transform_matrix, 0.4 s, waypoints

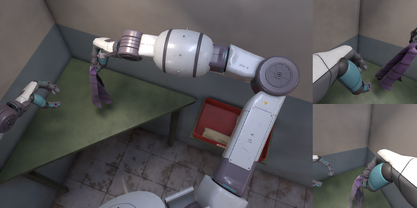R 748 -93 395, -3 44 -90, 100 8 0, 0, tips 22 45 154, 31 63 155, 7 64 156. L 733 109 297, -5 -62 -78, -100 8 1, 42, tips 21 -28 153, 30 -90 154, 6 -90 154. Base. Camera 111 -87 1286, 40 -16 -90, -38 -92 0
right matrix: -0.077 0.996 -0.034 0.748 0.892 0.084 0.444 -0.093 0.445 0.004 -0.895 0.395; gripper: 0.000; thumb: 0.022 0.045 0.154; index: 0.031 0.063 0.155; middle: 0.007 0.064 0.156
left matrix: -0.056 -0.997 -0.054 0.733 -0.782 0.078 -0.618 0.109 0.620 0.008 -0.784 0.297; gripper: 0.042; thumb: 0.021 -0.028 0.153; index: 0.030 -0.090 0.154; middle: 0.006 -0.090 0.154
base: 0.000 0.000 0.000

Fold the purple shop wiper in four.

right matrix: -0.079 0.997 -0.027 0.749 0.902 0.083 0.424 -0.093 0.425 0.009 -0.905 0.401; thumb: 0.024 0.077 0.142; index: 0.029 0.043 0.146; middle: 0.006 0.051 0.150
left matrix: -0.051 -0.997 -0.060 0.725 -0.713 0.079 -0.696 0.112 0.699 0.007 -0.715 0.265; gripper: 0.039; thumb: 0.021 -0.031 0.153; index: 0.030 -0.086 0.154; middle: 0.006 -0.089 0.154
